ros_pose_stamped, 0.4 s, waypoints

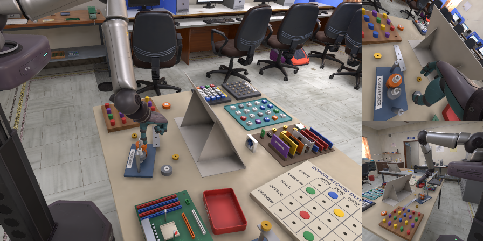R 512 24 149, 1 0 -100, 62 78 1, 64, tips 15 7 124, 23 86 125, 6 87 126, -10 41 65, -21 40 59. Camera 604 -729 749, 1 82 -57, 100 1 4
pose: {position: {x: 0.5122, y: 0.0236, z: 0.1491}, orientation: {x: 0.328, y: 0.945, z: 0.003, w: 0.003}}
gripper: {position: 0.0642}
thumb: {thumb_x: 0.0151, thumb_y: 0.0072, thumb_z: 0.1242}
index: {index_x: 0.0234, index_y: 0.0861, index_z: 0.1253}
middle: {middle_x: 0.0065, middle_y: 0.0867, middle_z: 0.1255}
ring: {ring_x: -0.0099, ring_y: 0.0408, ring_z: 0.0655}
little: {little_x: -0.0212, little_y: 0.0396, little_z: 0.0590}

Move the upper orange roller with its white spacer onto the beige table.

pose: {position: {x: 0.4601, y: 0.0603, z: 0.1308}, orientation: {x: 0.356, y: 0.935, z: 0.000, w: 0.000}}
gripper: {position: 0.0644}
thumb: {thumb_x: 0.0152, thumb_y: 0.0073, thumb_z: 0.1243}
index: {index_x: 0.0234, index_y: 0.0861, index_z: 0.1254}
middle: {middle_x: 0.0064, middle_y: 0.0872, middle_z: 0.1256}
ring: {ring_x: -0.0100, ring_y: 0.0409, ring_z: 0.0652}
little: {little_x: -0.0213, little_y: 0.0386, little_z: 0.0599}
